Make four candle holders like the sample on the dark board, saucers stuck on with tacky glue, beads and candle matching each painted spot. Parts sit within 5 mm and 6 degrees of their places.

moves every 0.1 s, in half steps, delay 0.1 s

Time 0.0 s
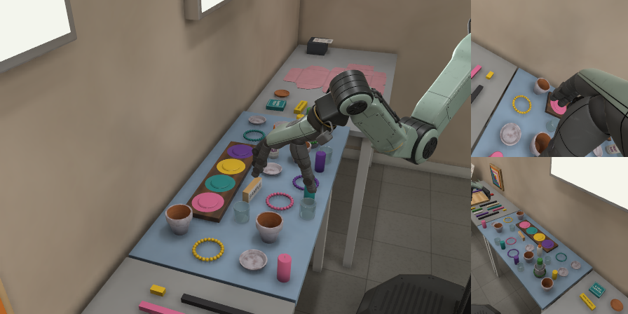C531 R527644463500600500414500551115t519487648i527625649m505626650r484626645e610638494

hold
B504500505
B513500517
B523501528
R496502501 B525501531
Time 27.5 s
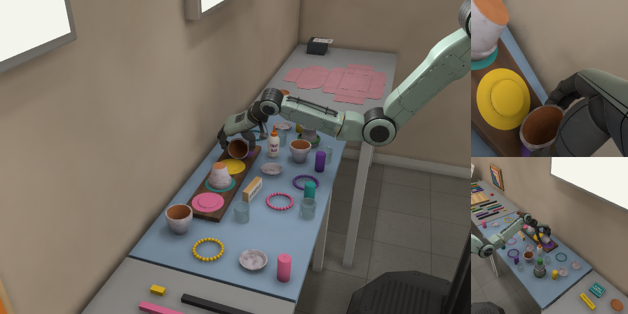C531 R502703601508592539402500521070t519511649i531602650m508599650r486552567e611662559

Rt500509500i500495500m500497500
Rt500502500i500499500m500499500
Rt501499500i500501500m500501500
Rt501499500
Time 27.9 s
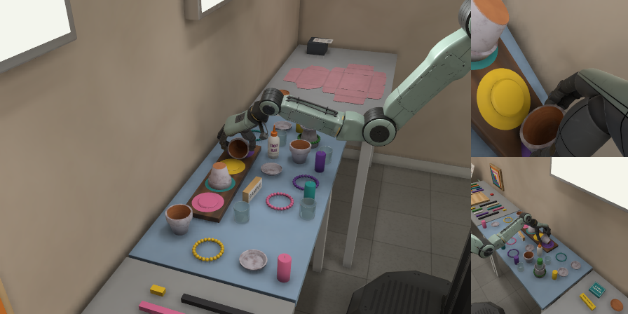C531 R503703601509592539402500521073t519510649i531603650m508600650r486552567e611662559

Rt501499500i500501500m500501500
Rt500499500i500501500m500502500
Rt500496500i500504500m500504500
Rt500493500i500507500m500509500r500498504
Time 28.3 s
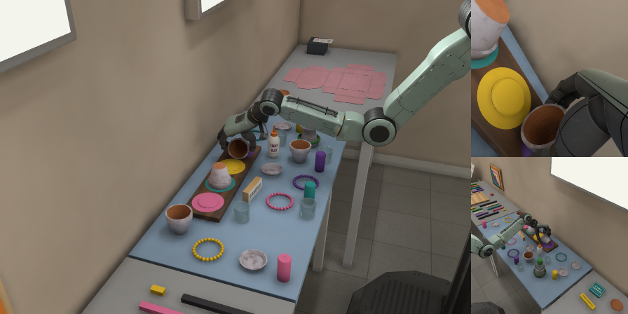C531 R503703601509592539402500521076t519508649i531604650m508602650r486552567e611662559

Rt500491500i500509500m500511500r500497508
Rr500497509
Ri500503500r500498508
hold
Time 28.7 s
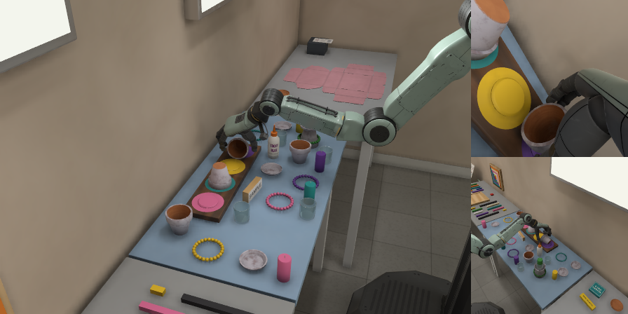C531 R503703601509592539402500521094t519500649i531613650m508613650r486548576e611662559

R500496502496500501500r500500503
R501488504483500504500
R504480511468500507500
R506478520453500510500
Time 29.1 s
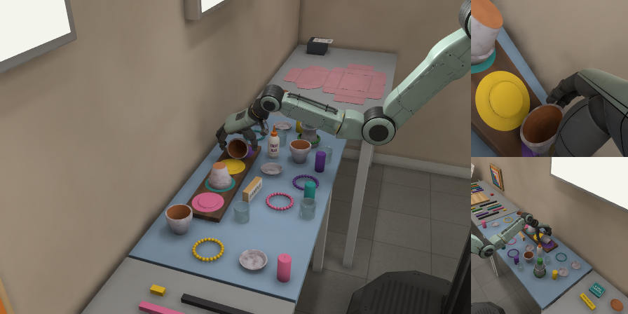C531 R503701601506596526402500521094t519499649i531613650m508613650r486548579e611662562

R507482526444500512500
R507490532442500514500
R507500532440500513500
R508510530440500513500
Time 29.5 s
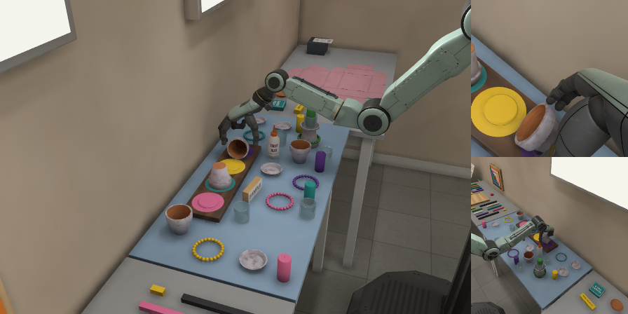C531 R504699606497599483402500521094t519499649i531613650m508613650r486548579e612659575

R506516528442500512500
R506522522446502511500
R505524515452502512500
R504522511461502510500
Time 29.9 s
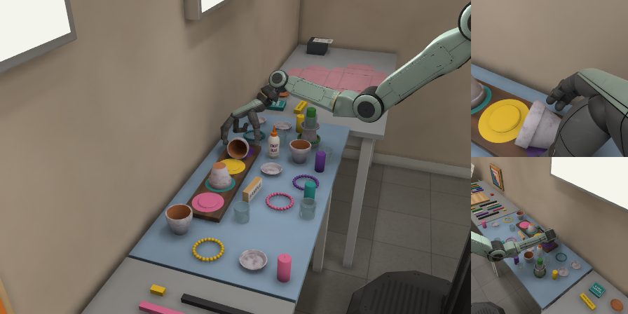C531 R505703609489583445402500521094t519499649i531613650m508613650r486548579e611654587

R503518507472502506500
R500510502487500503500
R500504500496500501500
R500500500
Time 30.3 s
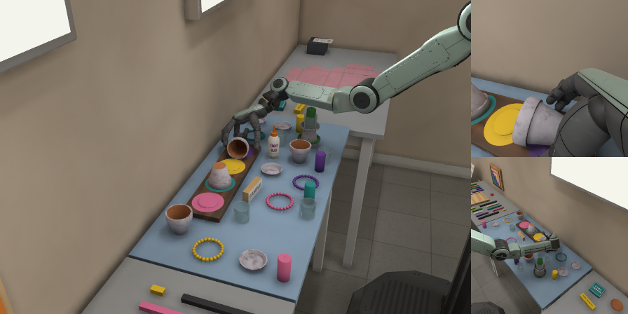C531 R505705609486574435402500521094t519499649i531613650m508613650r486548579e609650591

hold
Rt500502500i500499500m500499500
Rt500505500i500496500m500495500
Rt500509500i500492500m500492500
Rt500510500i500490500m500490500
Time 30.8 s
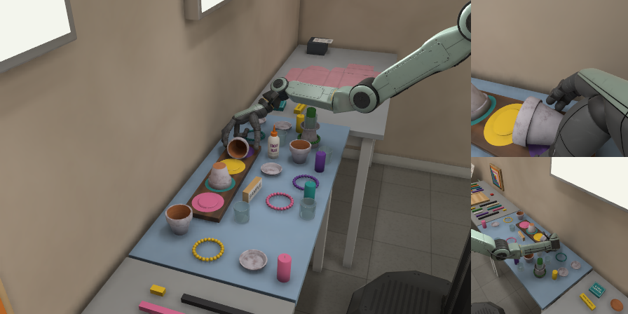C531 R505705609486574435402500521089t520502649i531611650m508610650r486548579e609650591

Rt500511500i500489500m500489500
Rt500511500i500489500m500489500
Rt500510500i500489500m500489500
Rt500510500i500489500m500489500
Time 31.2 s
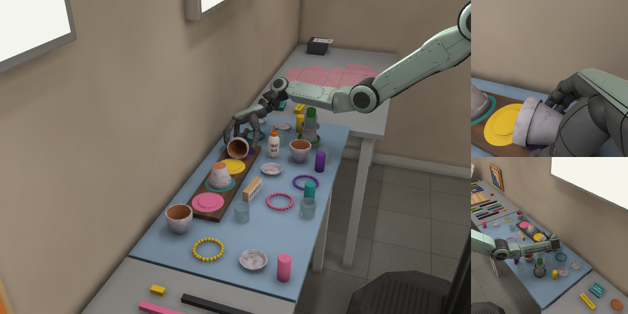C531 R505705609486575435402500521063t520515649i531597650m508597650r486548579e609650591

Rt500509500i500495500m500494500
Rt500498500i500499500m500499500
Rt501503499i499497499m500499499r500500499
Rt501508499i499494499m500496498r500500496
